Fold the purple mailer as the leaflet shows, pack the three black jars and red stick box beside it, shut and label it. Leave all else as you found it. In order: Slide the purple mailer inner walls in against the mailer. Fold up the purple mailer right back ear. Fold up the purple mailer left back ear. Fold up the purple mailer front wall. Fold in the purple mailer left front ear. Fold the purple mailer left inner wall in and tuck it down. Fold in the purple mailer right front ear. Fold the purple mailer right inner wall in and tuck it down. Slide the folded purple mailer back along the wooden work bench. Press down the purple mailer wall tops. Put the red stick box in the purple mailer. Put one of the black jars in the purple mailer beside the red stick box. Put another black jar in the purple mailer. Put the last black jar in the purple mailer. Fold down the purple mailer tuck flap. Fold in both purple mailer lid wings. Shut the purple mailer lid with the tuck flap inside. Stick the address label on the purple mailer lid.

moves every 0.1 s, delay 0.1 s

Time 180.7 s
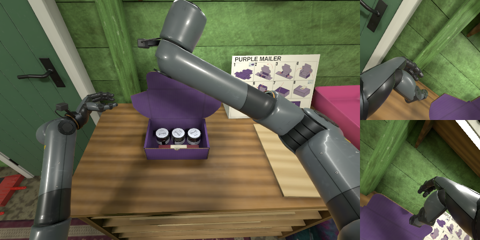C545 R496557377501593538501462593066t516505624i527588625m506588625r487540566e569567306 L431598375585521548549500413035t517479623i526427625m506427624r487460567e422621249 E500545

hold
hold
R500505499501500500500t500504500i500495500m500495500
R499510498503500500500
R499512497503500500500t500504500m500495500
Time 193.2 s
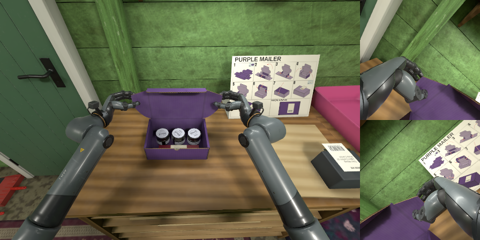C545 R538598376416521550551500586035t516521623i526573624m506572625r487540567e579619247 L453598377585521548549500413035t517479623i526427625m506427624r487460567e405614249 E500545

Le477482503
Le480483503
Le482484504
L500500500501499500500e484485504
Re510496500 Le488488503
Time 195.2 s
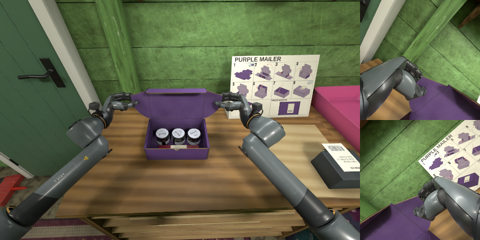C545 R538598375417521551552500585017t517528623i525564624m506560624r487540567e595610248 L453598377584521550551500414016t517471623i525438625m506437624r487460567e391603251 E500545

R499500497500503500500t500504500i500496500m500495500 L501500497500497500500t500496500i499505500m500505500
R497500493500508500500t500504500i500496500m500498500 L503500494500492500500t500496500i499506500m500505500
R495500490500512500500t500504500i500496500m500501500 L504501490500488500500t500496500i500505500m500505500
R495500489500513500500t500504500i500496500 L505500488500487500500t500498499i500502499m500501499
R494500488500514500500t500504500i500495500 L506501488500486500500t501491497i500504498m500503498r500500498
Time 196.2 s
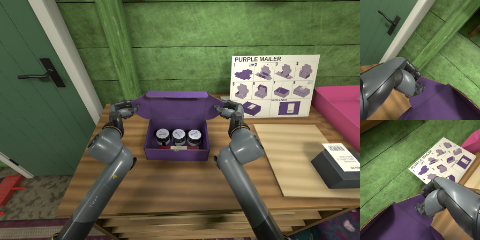C545 R536598368439521576578501562002t517538623i524556624m506557625r487540566e565624237 L455598369562522575577500436000t516462622i524447624m506444624r487460564e419621239 E500545

R483499491500508500500t502510497i499492497m500491496r500500497e491501500 L518500491500492499500t502489496i499509497r500500497e521505497
R482500492500508500500r500500497e494501504 L518500493500492500500e510502503
R481500494500509500500r500500497e495500507 L518501494500491500500m500505498r500499497e506501508
R480500496501509500500e495500512 L519501496500491500500t501486495e509501510
R480500497501509500500m500493497r500501497e495500514 L519501497500491500500e515502509
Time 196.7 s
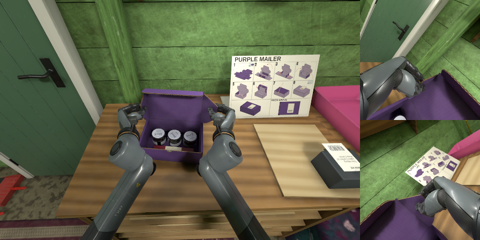C545 R529597363456521587589500545000t517540622i524555624m506555624r487540561e560625236 L462597364545521587589500454000t517463623i524447625m506448623r487460559e429624238 E500545

R484501497500507500500e496499512 L518502496500494500500i499508496m500504498r500499499
R488503495500504500500t502512495m500496498r500501498e499499506 L515504494500497500500
R491507491e502500497 L510507491
R494509489r500501499 L507510489
R495511488 L505511487500502500500
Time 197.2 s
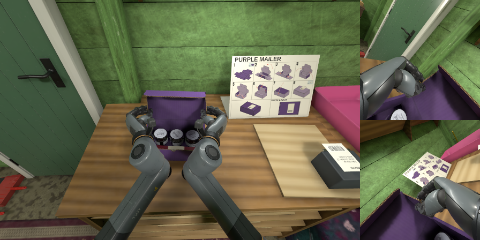C545 R523598360467520592594500534000t517539623i524555624m506555624r487542558e559625240 L467599361534521592594500465002t517463623i524445625m506445624r487458557e435625239 E500545

R496512488 L505512488
R496513489 L505513489
R497514490 L505513489
R497516490 L505514490
R498517491 L504515491
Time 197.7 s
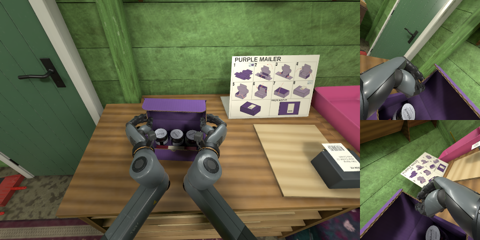C545 R523603353467520592594499534000t517539622i524556624m506556624r486542557e561625233 L468603354534520592594500465002t516463623i524444625m506445624r487458557e433625232 E500545

R498518492t501511496m500493497 L504516492
R498518492 L504517492
R498519493 L504516493t504486495m500506497r500499499
R499517495 L504514495
R499511498 L504509498
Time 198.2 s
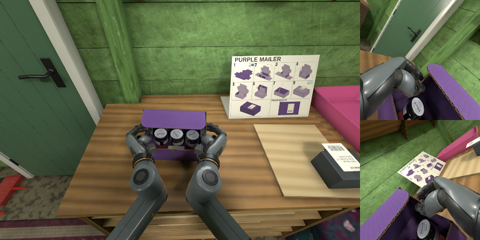C545 R523609348467519592594499534000t517539622i524556624m506556624r486542557e564624227 L468610349534520592594500465001t516463623i524443625m506446624r487458557e431624226 E500545

R499507500
hold
hold
R500505501t501507498i500495498m500496498 L504502501499501500500
R501505501t500501500i500499500m500499500 L504502501499500500500
R502505501t500499500i500501500m500501500 L504502501499499500500
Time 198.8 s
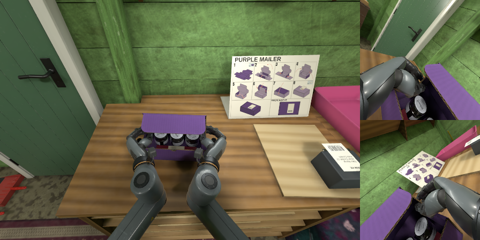C545 R523611347467519592594499534000t517539622i524556624m506556624r486542557e564624226 L468612348534520592594500465001t516463623i524443625m506446623r486457556e431624224 E500545

R503504500t500499500i500501500m500502500 L504502501499499500500i499513496e501501504
R503501495t500498500i500502500m500502500 L503502500499499500500e497501506
R503499489t500498500i500502500m500503500e508497491 L502502500499498500500e495500507
R504496481t500492500i501507499m500509499r500499503e510495485 Lm500503499e495500507
R508494477499498500500t499490500i501511499m500513499r500499505e514493479 L502501500500499501500e496500507
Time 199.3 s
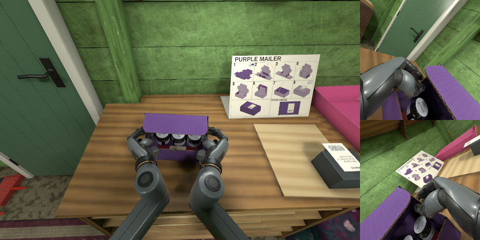C545 R524611346466521592594500535006t517537623i525560625m506559625r486542557e566623223 L468612348530520593595500469000t517462623i524445625m506447623r486457556e431624226 E500545

R521493482496492498500t499491501i501509500m500509500r500499505e529488477 L502502500500498501500e499500505
R534491493493485496500t500494501i500504501m500503501r500499506e546481482 L502502500499498500500e502501503
R535488506490481493500r500499505e554478500 L502502500499498500500
R526484515489480489500t500499500m500499500e557475522 L502501500500498500500
R517478521488480485500e559469541 L501501501500497500500e502500504
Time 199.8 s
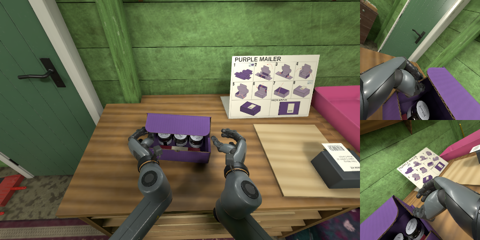C545 R535607339451531581585499552028t517525624i526570625m506569625r487540565e584616216 L468612348526521594596500473000t517462623i524446625m506447624r486457556e430624229 E500545

R511475523487480483500e557461552 L500502501500497500500e498500507
R508472520487480482500e552450553 L500502500500498500500e496500508
R507471516487481482500 L500502500500498500500e496500507
R506471516487481482500 L501501500500497500500e500500506
R505472519486480482500
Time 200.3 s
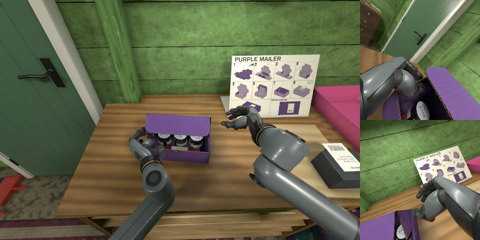C545 R541595348440563549558492581028t517525624i526569625m506569625r487540566e613593240 L468612348522520595597500478000t517462623i524447625m506447624r486457556e430624231 E500545

R506473521486480482500 L500501501499498500500
R505475520487482484500 L500501500499497500500
R503484512492489490500 L500501500500498500500
hold
hold
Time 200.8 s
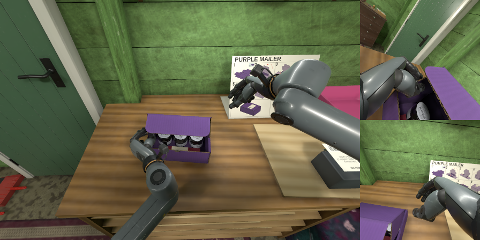C545 R543583355452586514527499596028t517525624i526569625m506569625r487540566e620566259 L468612348517521596598500482000t517462623i524447625m506447624r486457556e432624232 E500545

hold
R488501499494497496500t500497500i500503500m500503500
R476501498488494490500t500492500i501508500m500508500
R469499498486492487500t500486500i501513500m500513500 L500501501
R469500497486492487500t500483500i502516500m500516500
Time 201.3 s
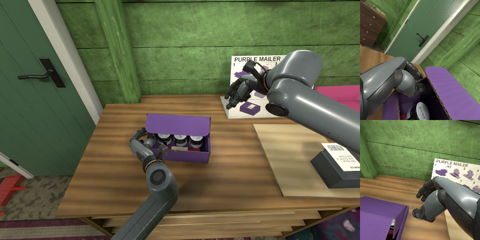C545 R539583355457590504523506597034t517522624i526572625m506572625r487540566e617565267 L468612348517521596598500482000t517462623i524447625m506447624r486457556e431624233 E500545

R470500496486492488500t500482500i502517500m500517500
R471500495486492488500t500482500i502517500m500518500
R470500496486492487500t500482499i502516499m500518500
R470501497487493488500t500487498i501512499m500514500
R470503497489494490500
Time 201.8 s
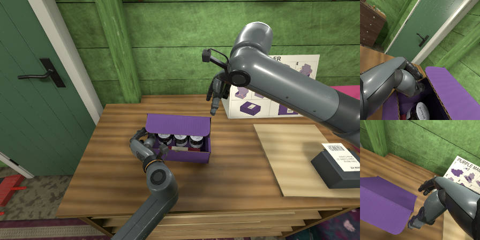C545 R523583351481595475512528595088t516495624i528599625m506599625r487540566e601561290 L468612348517521596598500482000t517462623i524447625m506447624r486457556e432624233 E500545

R471505498491495492500i500503499e470486523
R472508500494496495500e476484517
R474509501497498497500e479490513
R474511502
R475512503
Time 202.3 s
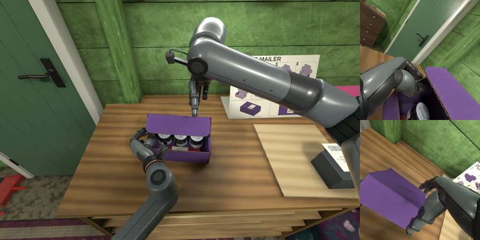C545 R510586350496592460509540591096t516487622i529606623m506607625r487540566e586555302 L468613348517521596598500482000t517462623i524447625m506447624r486457556e432625233 E500545

R478512502
R483513501
R489514501
R494514501
R497515501
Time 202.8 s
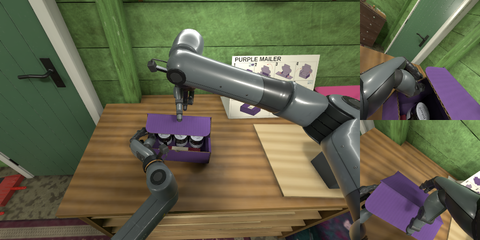C545 R499592351496591460509540591096t516487622i529606623m506607625r487540566e578557306 L468612348517521596598500482000t517462623i524447625m506447624r486457556e432624233 E500545

R499515501
R500515500
R501514500
R501509500
hold
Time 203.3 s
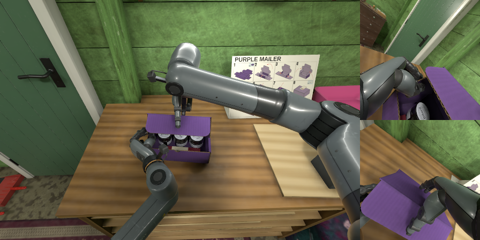C545 R497600351496592460509540591096t516487622i529606623m506607625r487540566e578561305 L468612348517521596598500482000t517462623i524447625m506447624r486457556e432624233 E500545

Rt501500500
hold
Lt502491497i499508497m500503499
L500501501t501497499i500503499m500501500
L499501501t500501500i500499500m500499500
Lt500501500i500499500m500499500
L498501500t500502500i500498500m500498500
L497500494t500502500i500498500m500498500
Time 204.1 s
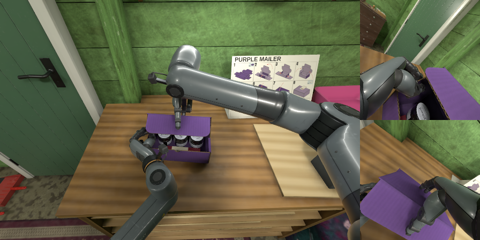C545 R498601351496592460509540591096t517487622i529606623m506607625r487540566e578561305 L468612348518521596598500482001t516463623i524445625m506445624r486457556e431624232 E500545

Rt500501500 L496499488t500506500i501493500m500493500r500501502
L494498480500501500500t500513500i501487500m500488500r500501505
L490497477500503500500i501488500m500489501r500501505
L483497484498511501500t500506501r500501505
L476497494496519502500r500501505
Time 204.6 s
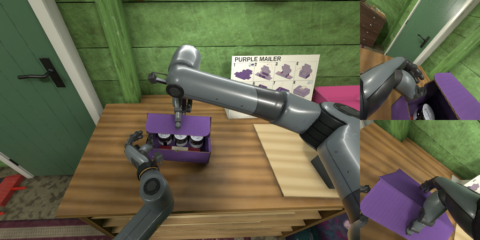C545 R498601351496592460509540591096t517487621i529606623m506607625r487540566e578561305 L465612341519521596598500480024t516475623i525434625m506434624r487458560e427623225 E500545

Rt500501500 L471497501495525503500m500498500r500501505
L469497505494528503500e443467483
L469496514492527505500e441461499
L470494523491526507500e434450522
Rt500501500 L470492535490525510500e430433543
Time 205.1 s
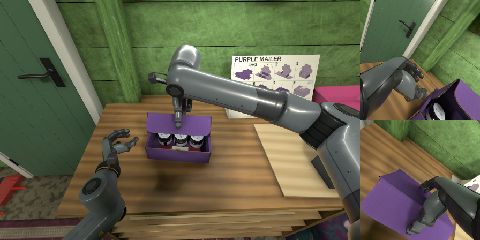C545 R498601351496592460509540591096t517488621i529606623m506607625r487540566e578561305 L454611340554531579582501443028t516476624i526431625m506431625r487460566e398608217 E500545

Rt500502500 L471492540489522511500e440423552
Rt500504500 L479493527493513507500e467445535
Rt501504501
hold
R500500499 L500500499
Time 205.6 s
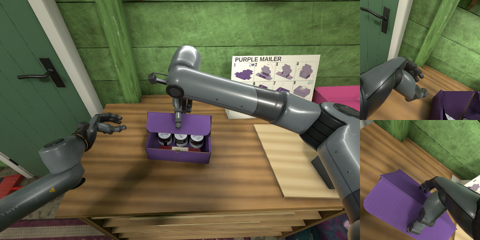C545 R498601351496591460509540591096t517490621i529606623m506607625r487540566e578561304 L442609354572549549556500417028t516476624i526431625m506430625r487460566e375581234 E500545

Rt500502501 L499501501
hold
hold
L500501500
Rt501501500
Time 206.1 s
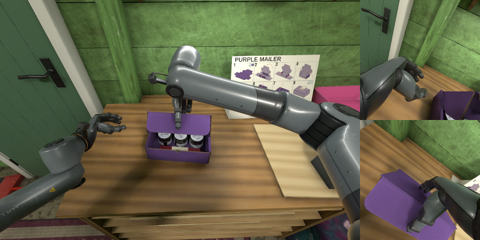C545 R498601351496591460509540591096t517491622i529606623m506607625r487540566e578561305 L442609354571550549557500418028t516476624i526431625m506430625r487460566e375581235 E500545

hold
hold
R500502500503500500500t500506502i499490502m500494500
R500503500505500500500t500505502m500489500
R500505500506500499500i499492501m500489500 L500500500
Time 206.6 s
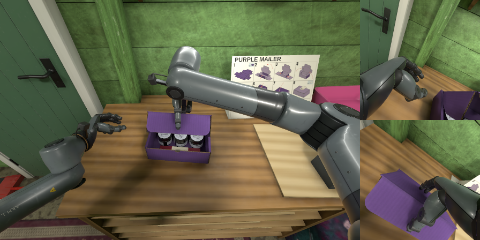C545 R497601351496593462509538592093t517493623i529601624m506604625r487540566e578562305 L442609354571550549557500418028t516476624i526431625m506430625r487460566e375581235 E500545

R500506501507500499500t500505501i500498501m500501500
R500506500507500499500t500510501i500498501m500503500r500500499
R500505500507500499500m500502500r500500498
R500505500507500500500i500497500r500500497
R501506500507500500500m500498500
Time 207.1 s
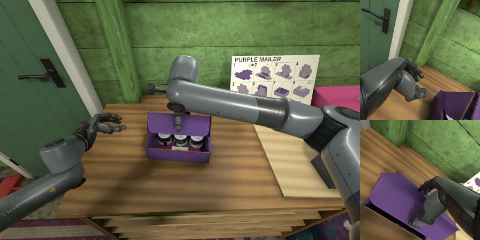C545 R497603352498597474509526596082t517501624i528597626m506601625r487540565e580563304 L442609354571550549557500418028t516476624i526431625m506430625r487460566e375581235 E500545

R501507500507500499500t500504500i500498500m500498500r500501498
R500507498508500499500t500505500i500498500m500498500
R499509496510500499500t500505500i500498500m500498500
R500510494511500499500t500507500i500497500m500497500r500500499
R500511493511500499500t500508500i500497500m500496500r500500499
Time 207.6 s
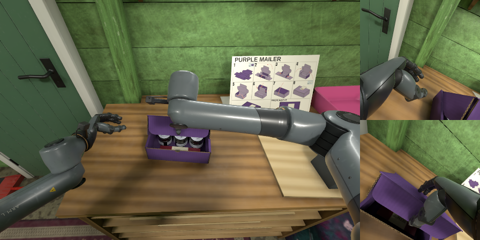C545 R497606352499599489509511599076t517503624i528593625m506598625r487541562e582565302 L442609354571550549557500418028t516476624i526431625m506430625r487460566e375581235 E500545

R500511494511500499500t500509500i500496500m500495500r500500498
R500511494511500499500t501510500i500495500m500495500e504504497
R500512493511500499500t501510500i500494500m500495500r500501497e502503498
R500512493512500499500t500506500m500497500
R500513493511500499500t500503500
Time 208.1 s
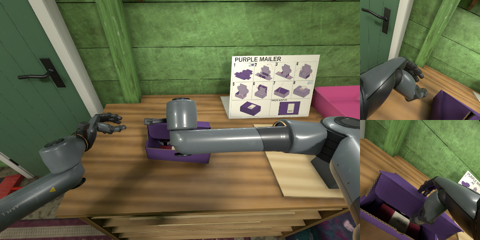C545 R497611349501600509509491599064t517510624i528590625m506592625r487542559e584567301 L442609354571550549557500418028t516476624i526431625m506430625r487460566e375581235 E500545

R500513493511500499500t500501500i500496500m500500499
R499513494511500499500t500500499i500497500m500501500r500499501
R499514494511500499500t500499500r500499502
R500513495510500499500i500497500r500499503
R500509497506500499500r500499504
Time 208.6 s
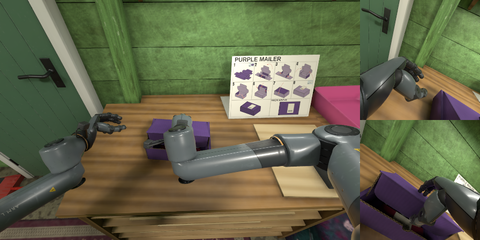C545 R497616347502596528509472596068t517507623i528591625m506592625r487542559e584572299 L442609354571550549557500418028t516476624i526431625m506430625r487460566e374581235 E500545

Rt500502500i500497500m500501500
Rr500499503
hold
Rt500502500i500498500
R500501500496500501500t500501500i500499500r500501500
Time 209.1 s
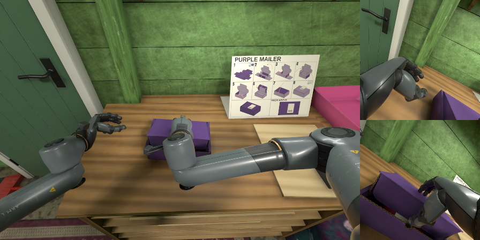C545 R497618346503594533509467594071t517505623i528591625m506593625r487540562e584573299 L442609354571550549557500418028t516476624i526431625m506430625r487460566e375581235 E500545

R500499499492500501500t500501500i500501500
R500498499490500501500t500499500i500501500m500501500r500500499
R500498498489500501500t500499500i500501500m500501500e501493502
R500499498488500501500t500499500i500501500m500501500
R500500497488500501500t500496500i500502500m500503500r500500501
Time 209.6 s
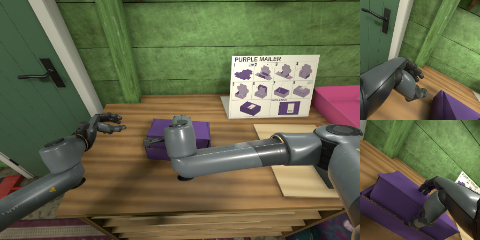C545 R497616345501598519509481598080t516500623i528596624m506598624r487541562e585572299 L442609354571550549557500418028t516476624i526431625m506430625r487460566e375581235 E500545

R500501496487500501500t501490500i500504501m500508500r500500503
R500502496487500501500t500491500m500508501r500500503
R500504496486500501500m500506501r500500503
R500506497486500501500i500502500
R500509497487500501500t500501500i500501500
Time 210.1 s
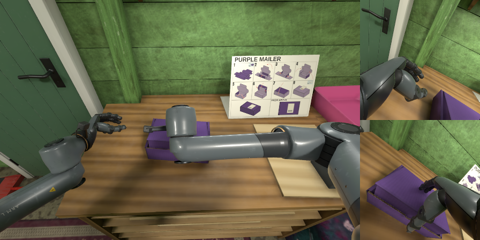C545 R497616342500600497509503600096t517491623i529603624m506608625r487541565e585570300 L442608354571550549557500418028t516476624i526431625m506430625r487460566e374581235 E500545

R500511498488500501500i500499500m500498500r500500501
R500509499492500501500m500496500
Rm500494501
R500505498m500492501
R500505498498500500500m500491502
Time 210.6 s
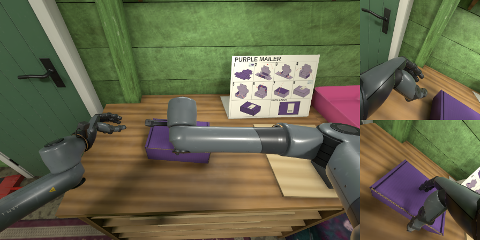C545 R496618341498599485509515598096t517492623i529602624m506611623r487541567e584571300 L442609354571550549557500418028t516476624i526431625m506430625r487460566e374581235 E500545

R500504498t500504501i500496501m500492502 L500500501500501501500t500496500i500503500m500503500
R500500499t500510501i499491501m500489502 L502499504501507506500t500494500i499506500m500505500
R500495499t500513500i499487500m500485501 L504498508502514511500t500494500m500505500
R500486500t500511500i499489500m500487501 L504497510503518514500t500494500i499506500m500506500
R500477501t500509499i499490499m500488500e500487504 L504496509503519515500t500495500i499506500m500506500
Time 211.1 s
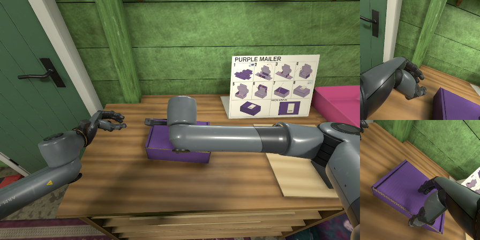C545 R496617340498599483509517598074t517503624i528590625m506597624r487541567e584571300 L443608356572556541545507411018t516470624i525436625m506435625r487460566e373576239 E500545

R502469500t500511500i499489500m500488500 L505495509503519515500t500495500i499506500m500506500
R506463500499500500500t500514500i499488500m500488500 L505495509504519514500t500495500i499506500m500506500
R521467500498500500500t500512500i499489500m500488500 L505496508504519514500t500494500i499506500m500506500
R537475501497499500500t500504500i500495500m500488500 L505497508504518514500t500494500i499506500m500506500
R554485502495499500500t500502500i500496500m500495500 L506496508505518512500i500503499m500503499
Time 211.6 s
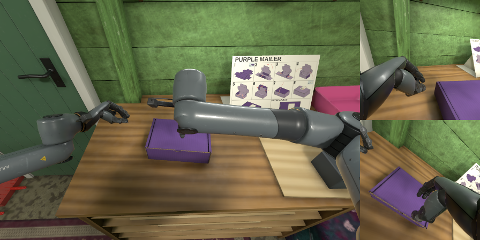C545 R503600341498598482509518598040t517520624i526574625m506579625r487541567e587564300 L446607360565573521507521403001t516462624i524445625m506445625r487460566e371558252 E500545

R566490502494499501500t500502500m500495500e548486465 L507497507506519511500t501494498i500505498m500503498
R570493501493498501500i500497500m500499500e549483458 L506498507507519510500t501490496i499506497m500505497r500500498
R570493502494498500500t500501500i500499500m500498500e540481458 L506498506507519509500t502487496i499507498m500506498r500500497
R570494502494498500500t500501500m500498500 L506500505507519507500t501497499i500503499m500502500r500500497
R570495502494498500500i500501500 L506500505508519506500r500500497
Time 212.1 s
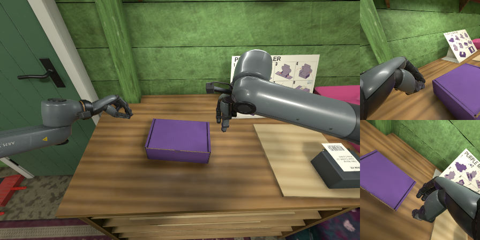C545 R537596341498596471506529596034t517521624i526571625m506573625r487541567e610556281 L448607363556582509469531410000t516458623i524448625m506449624r487459564e374547263 E500545

R570498502494499500500 L507501504509520504500r500500497
R570499502494499499500 L507500505510520503500r500499498
R571502502493499499500 L506501505510520502500
R570503502494498500500 L506502504510520501500
R570506502494498500500 L506502503510521500500
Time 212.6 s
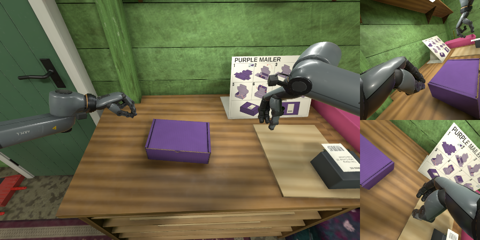C545 R575596341498592460503540592033t517522624i526572625m506572625r487541567e621546260 L452607366553584504437542435000t517459623i524448625m506449624r487459561e377551272 E500545

R570507502494499499500 L507502503511521499500
R570510502494499499500 L507502504511521499500t500497499
R570511502494498499500 L507502504511521499500
R569513502494498499500 L507502503510521499500
R570513502494498499500e497509512 L508502503510521498500
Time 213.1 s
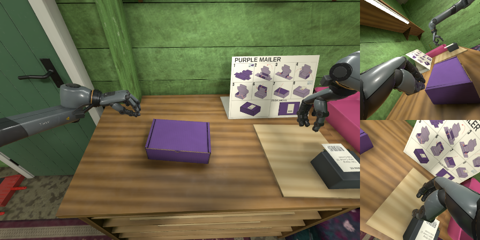C545 R613600342500587450500550587033t517522624i526572625m506572625r487541567e622543254 L455608367556583499420554473000t516459623i524448625m506449624r487459561e385558283 E500545

R570512502494498499500 L508502503511521498500
R567511502494498499500 L507503502510520499500
R543509500 L504501502506513500500
R515504500 L502501501502505500500
R500499499500500499500 L499499499
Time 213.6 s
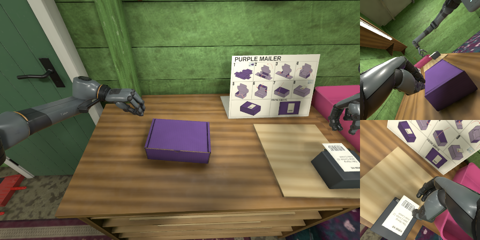C545 R643605342500582443498557582033t517522624i526572625m506572625r487541567e619549263 L458608368557582494418557508000t516459623i524448625m506449624r487459561e396563293 E500545

hold
hold
hold
R501502501 L502501500
R500501501
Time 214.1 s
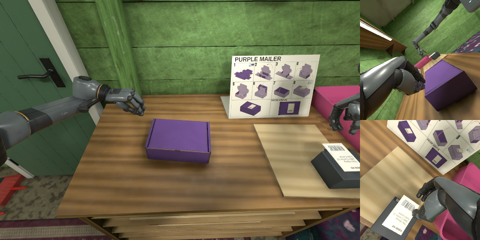C545 R643605342501582443498557582033t517522624i526572625m506572625r487541567e620549264 L458608368557582494419557508000t516459623i524448625m506449624r487459561e396563294 E500545

hold
L500500500
hold
hold
R500514499
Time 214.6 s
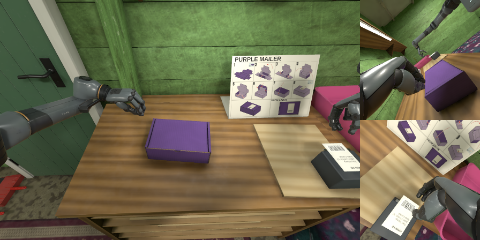C545 R643605342501582443498557582033t517522624i526572625m506572625r487541567e620550265 L459608368557582494419557508000t516459623i524448625m506449624r487459561e397563294 E500545

R499527498500499500500
R498532496
R499530495500499500500
R499523491 Lt501496499
R500514487
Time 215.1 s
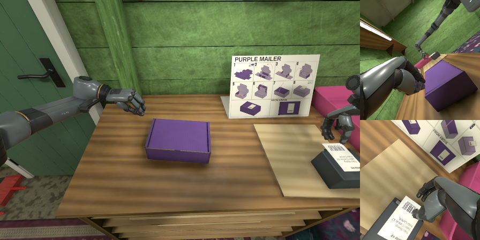C545 R642618340502582443497557582033t517522624i526572625m506572625r487541567e620553263 L459608368557582494419557508000t516459623i524448625m506449624r487459561e396563294 E500545

R501504484
R501497484 L500500499
R500491489
R500487494
R500490498
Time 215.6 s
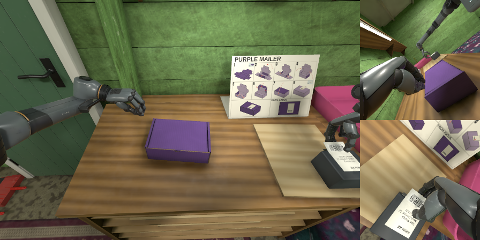C545 R642618334502582443497557582033t517522624i526572625m506572625r487541567e622550256 L459608368557582494419557508000t516459623i524448625m506449624r487459561e396563294 E500545

hold
Li500502500
hold
hold
hold
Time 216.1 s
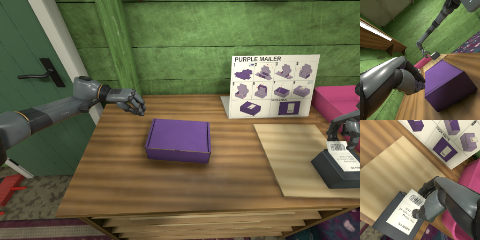C545 R642616333502582443497557582033t517522624i526572625m506572625r487541567e622549255 L459608368557582494419557508000t516459623i524448625m506449624r487459561e396563294 E500545

hold
R499500499
hold
hold
hold
R500500501t500505500i499495500m500495500
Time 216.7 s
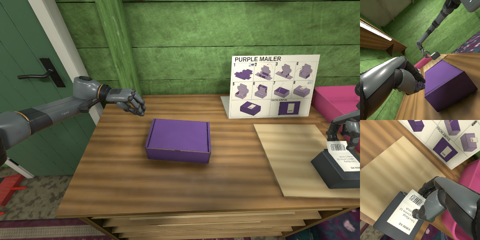C545 R642616333502582443497557582033t517522624i526572625m506572625r487541567e623549255 L459608368557582494419557508000t516459623i524448625m506449624r487459561e396563294 E500545

hold
R500501502t500505500i499495500m500495500
R500501502t500505500i499494500m500495500
R500501502i499494500m500495500
R500500502t500504500i499494500m500494500
